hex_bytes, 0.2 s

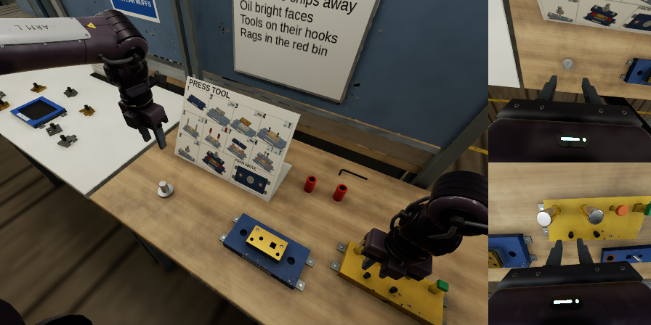R 306 571 173, -1 100 0, 88 1 -48, 28. L -251 443 475, 0 100 0, 86 0 -51, 49. Base. Camera 667, 0 75 66, 100 0 0

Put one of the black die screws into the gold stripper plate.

81084C8747F57FB866BE48037FC8048008008008DA800800800
